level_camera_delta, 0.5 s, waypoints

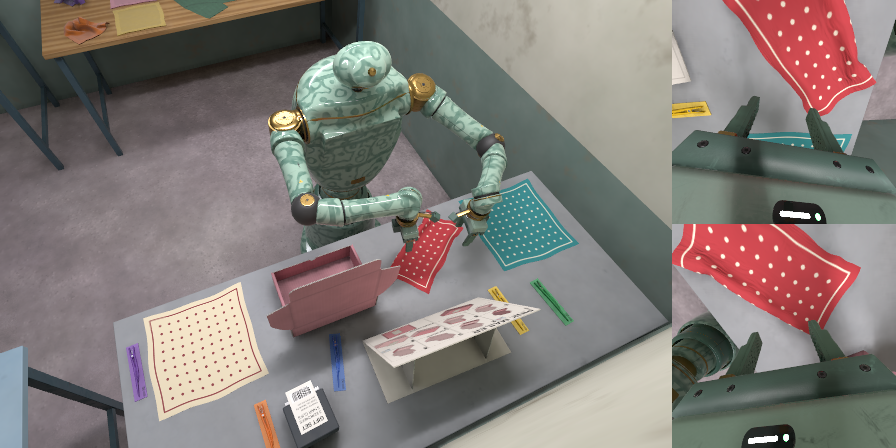R 243 1124 679, 13 99 1, 14 -1 -99, 66. L 437 1124 702, -6 100 -1, -13 0 99, 66. Base. Camera 2039, 1 84 55, 100 -1 0

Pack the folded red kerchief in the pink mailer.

R539544552498566478504 L455544473499565496504 B500500500
